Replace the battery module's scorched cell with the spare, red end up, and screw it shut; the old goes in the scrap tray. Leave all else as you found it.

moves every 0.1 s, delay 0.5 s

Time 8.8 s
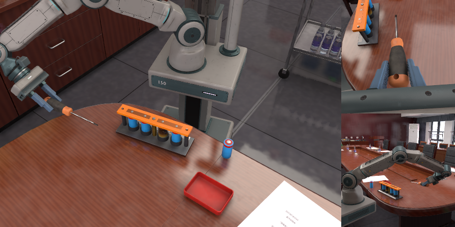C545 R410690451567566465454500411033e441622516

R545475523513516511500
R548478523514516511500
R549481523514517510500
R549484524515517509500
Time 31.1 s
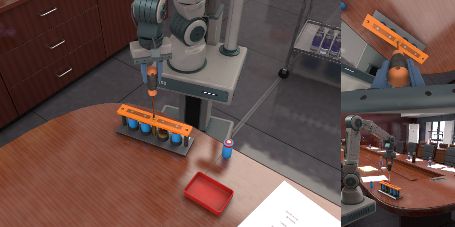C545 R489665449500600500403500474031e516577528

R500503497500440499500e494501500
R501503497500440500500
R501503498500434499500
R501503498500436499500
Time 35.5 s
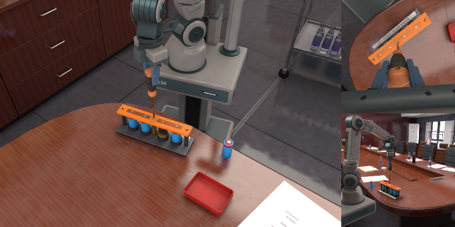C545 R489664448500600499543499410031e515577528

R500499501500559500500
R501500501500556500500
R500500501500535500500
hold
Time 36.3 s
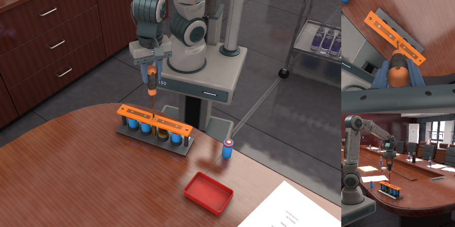C545 R488664449500600500404500470031e516577528

R499503498500443500500
R499503498500440500500
R500503498500440500500
R500503498500440500500
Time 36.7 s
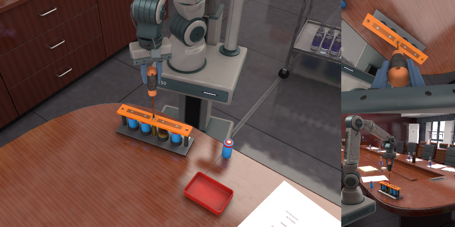C545 R488665449500600500405500468031e515577528

R500503498500440499500
R500503498500440499500
R501503498500440500500
R502503499500440500500
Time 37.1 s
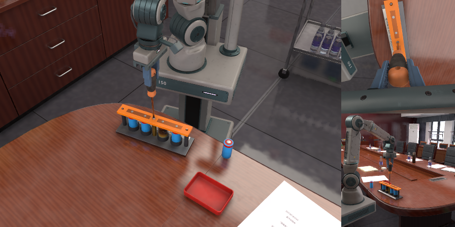C545 R488665449500600500461500408031e515577527

R502503499500440499500
R501503499500440499500
R502503500500440499500
R502503500500440499500
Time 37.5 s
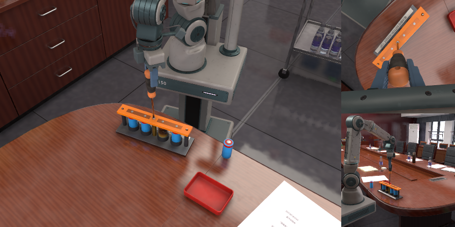C545 R488665448500600500547500412031e514577527

R502503501500440499500
R501503501500439499500
R501503501500439499500
R501503501500440499500
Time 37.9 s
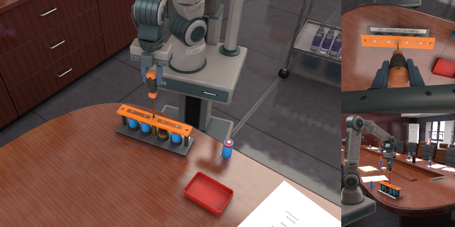C545 R489665448500600500598500481031e514577527

R501503502500440500500
R500503502500440500500
R499503501501440499500
R499503501501444499500
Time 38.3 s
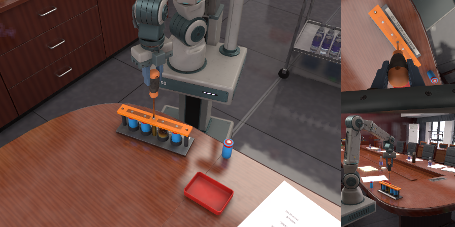C545 R490665448500600500576500565031e515577527

R500503501500464500500
hold
hold
hold
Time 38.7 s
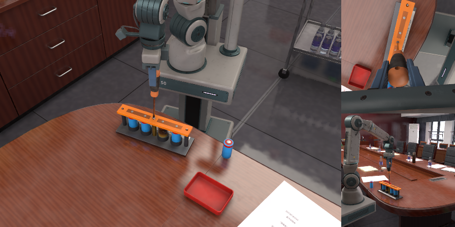C545 R490665449500600500498500600031e516577528

R499499500
R499495500500503500500
R499495500500523500500
R500497500499544500500
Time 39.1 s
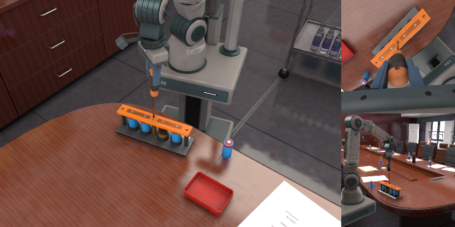C545 R490665449499600500457500590031e516577528

R501499499499553500500
R501500499500555500500
R500500498500555500500
R500500498500555500500
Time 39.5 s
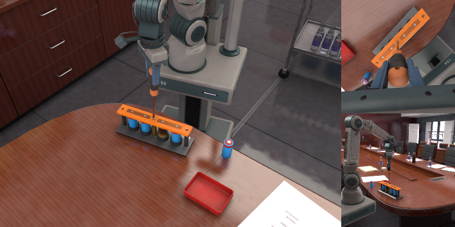C545 R489664449500600500463500593031e516577528

R500500499499555500500
R499500499499556500500
R499499499500556500500
R499499499500555500500
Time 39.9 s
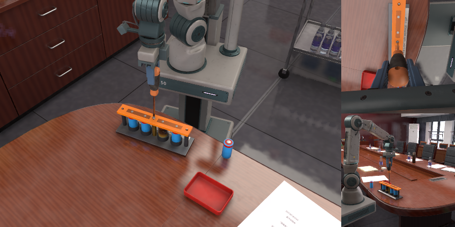C545 R490664449500600500540500592031e516577528

R499500499500555500500
R499500500499555500500
R498500500499555500500
R498500500500556500500
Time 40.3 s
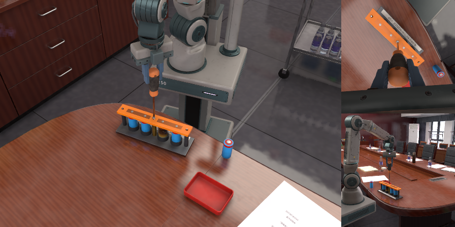C545 R489664448500600500595500532031e516577528

R498500500500556500500
R499500500500551500500
R500500501499532500500
R500500501500512500500
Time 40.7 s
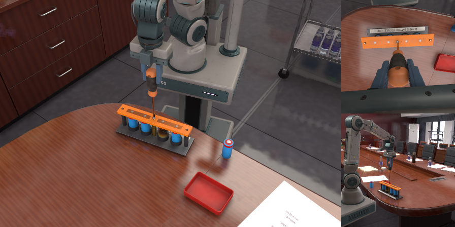C545 R489664448500600499588499452031e516577527

hold
hold
R500503500
R499506500500496501500
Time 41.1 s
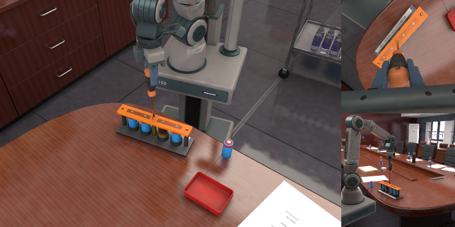C545 R488664448500600500530500405031e515577527

R500505499500477500500
R500503499500456500500
R501502499500446500500
R501502499500444500500
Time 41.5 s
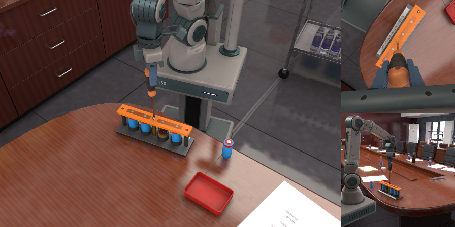C545 R488664448500600500525500403031e515577527

R501502500500443500500
R501502500500443500500
R501502500500444500500
R501502500500444500500
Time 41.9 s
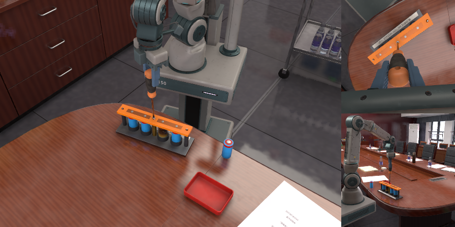C545 R488665448500600500564500423031e515577527

R501502501500443500500
R501502501500443500500
R501502501500444500500
R500502501500444500500
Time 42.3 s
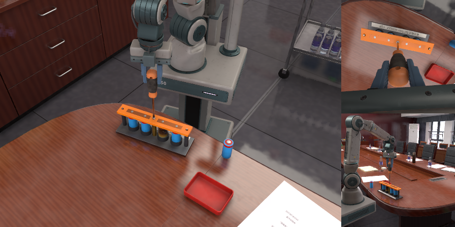C545 R489665448500600500600500497031e515577527

R500502501500443500500
R500502501501443500500
R499502502501444500500
R499502502500448500500
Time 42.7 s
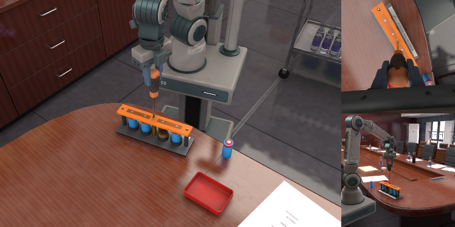C545 R490665448500600500569500572031e516577527

R499502501500467500500
hold
R500502500500497500500
R500502501500499500500
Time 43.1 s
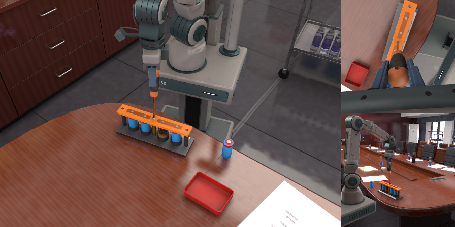C545 R490665449500600500492500600031e516577527

hold
hold
R500498500
R499493500500501500500
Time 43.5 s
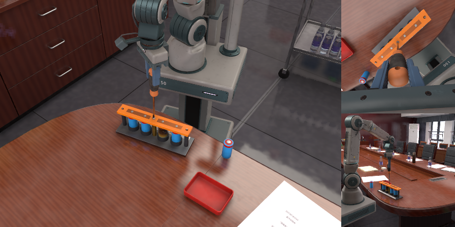C545 R489665449500600500454500589031e516577528

R498485500500504500500
R496481500500510499500
R490486500500524499500
R483494500501538498500
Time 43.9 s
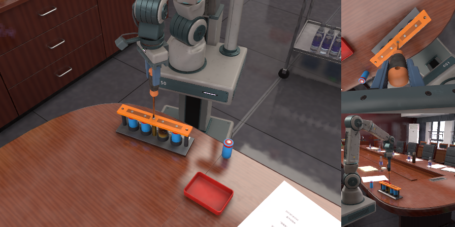C545 R489665449500600500454500589031e516577528

R479498500500545497500
R479499499499548498500
R479499499499548498500
R479499499499548498500
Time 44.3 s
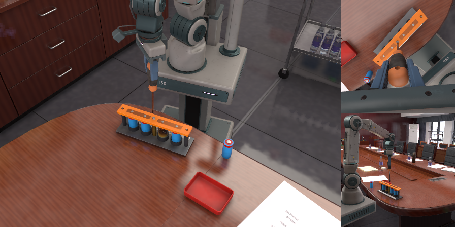C545 R488659449501600500465500594031e517577529

R478499499498549498500
R478498499498549499500
R478498498498548499500
R478499498497548499500
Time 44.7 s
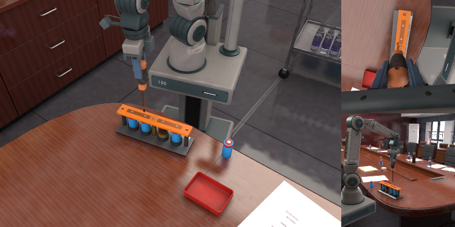C545 R479658449504600498532500595031e514577527

R477499499497548500500
R477499500497548500500
R476499499497548501500
R476500500499548500500
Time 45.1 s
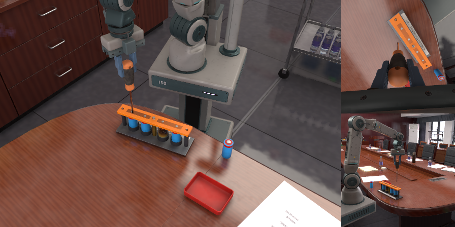C545 R470657448504600493587500549031e511578526

R474502501502546499500
R472506501505544496500
R470509501507542492500
R469512502508540487500
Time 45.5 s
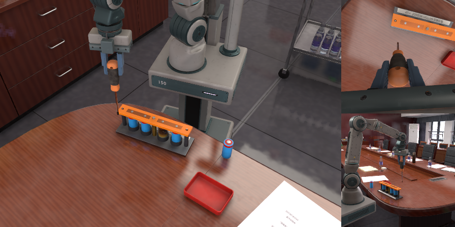C545 R459657448498599488598500479031e510578526

R467516502508538481500e450522471
R465518500507535476500e441530472
R463521498505532471500e434540475
R462523496502530467500
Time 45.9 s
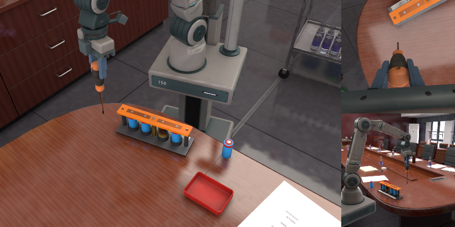C545 R448659448496600496563500422031e504580520

R461524495498528465500
R462526495495526466500
R469530495493520473500
R478535496494514481500
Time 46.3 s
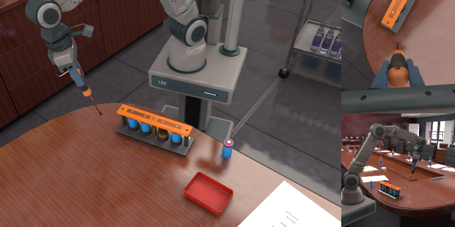C545 R433665449528596502512499401031e483589508

R489541497496508490500
R496545499498504496500
R498544500
R497542501
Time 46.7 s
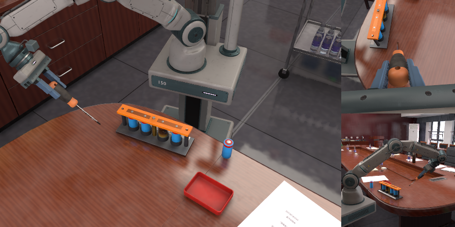C545 R416676447568570480471500404031e453613503

R494538502
R492533504
R491529505
R490531504
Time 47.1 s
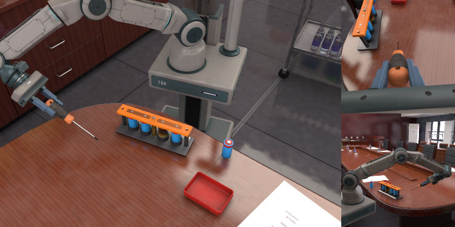C545 R411694446575559469461500408031e441629504

R491531503
R493530503
R494525502
R496521501
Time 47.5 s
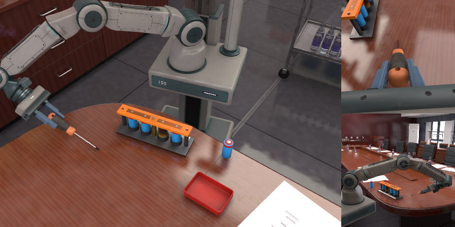C545 R409709447576557468461500408032e437639503

R497514500
R499509500
hold
R499504499
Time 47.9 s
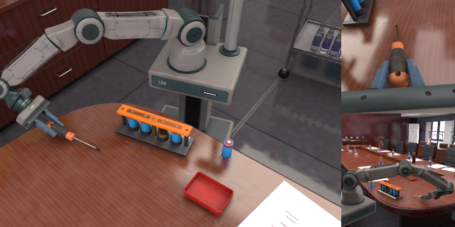C545 R405721449576557468461500408032e433651503

hold
hold
R500500500500500500500
hold
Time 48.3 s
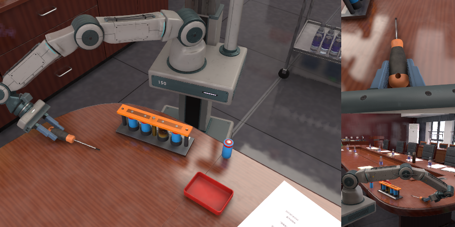C545 R404726449576557468461500408031e432656503

hold
hold
hold
R500500500500500500527
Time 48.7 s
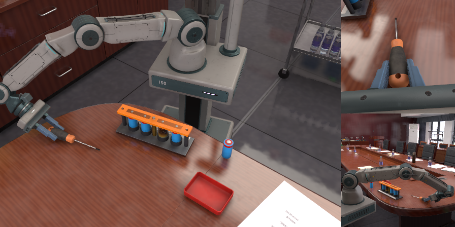C545 R404726449576557468461500408031e432656503

hold
hold
hold
hold
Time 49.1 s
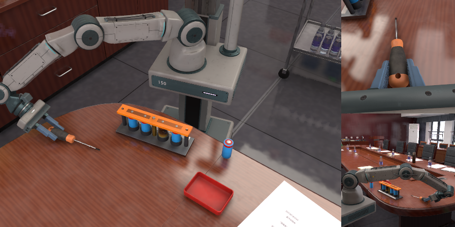C545 R404726449576557468461500408031e432656503

R500498499501500501500
R500495499501500502500
R503487500501500502500
R507477501501500502510
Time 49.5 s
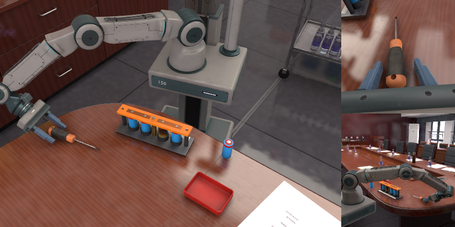C545 R404726449576557468461500408058e432656503

R518470500
R530468500500500501500
R541469500500501502500
R548470501501501502500
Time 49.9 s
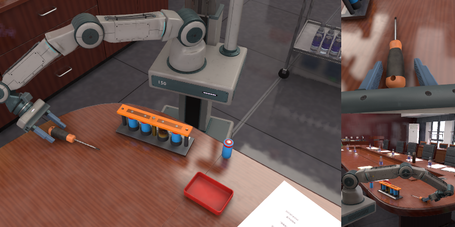C545 R404724449575558469461500408058e432654502

R553473502501500502500
R554476501501500502500
R556479500501501502500
R557483500501501503500
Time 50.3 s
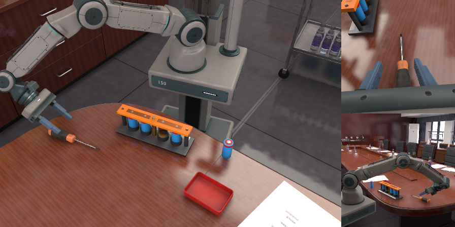C545 R414712449573560469461500408059e437637504

R557486501501500502500
R558490501502500502500
R558494500502501502500
R560497500501501503500
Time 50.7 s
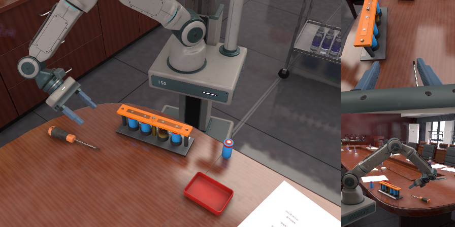C545 R437700449571563469460500408068e452613506

R557500501
R551504501501500502500
R535508500
R517510500
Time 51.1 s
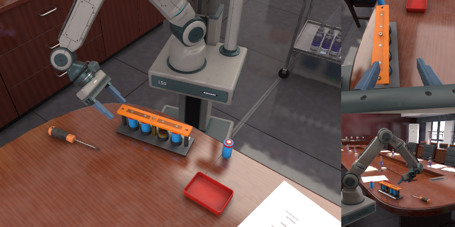C545 R463695449568567469459500409068e468597509

R505508500500500500500
R501504500
hold
hold
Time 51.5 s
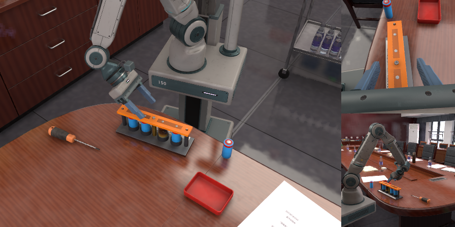C545 R486696449565570470458500409068e482588511

hold
R501504499
R502509498
R503513497
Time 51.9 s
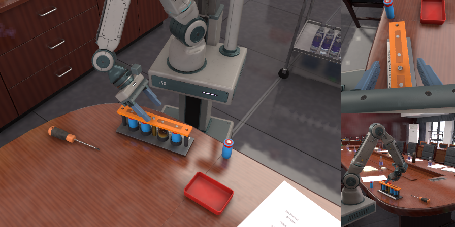C545 R489699449565570470458500409068e483588510

R503514497
R502511498
R501506499
R501502499
hold
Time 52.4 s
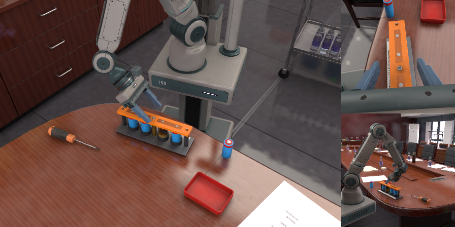C545 R489701448565570470458500409068e482589509

hold
R500500500500500500460
R500500500500500500460
R500500500500500500460
